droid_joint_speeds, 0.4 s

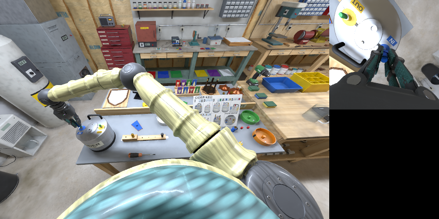R joints 97 -16 69 61 -73 -74 -118, 730 386 260, 0 0 -100, -19 98 0, 15. Torso joints 824. Base. Head -20 48. Camera 125 -27 871, 63 -23 -74, -34 -94 0

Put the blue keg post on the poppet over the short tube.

[-0.04, -0.02, -0.04, -0.03, -0.01, 0.04, -0.01, 0.92, 0.000, 0.000, 0.000, 0.000, 0.00, 0.00]
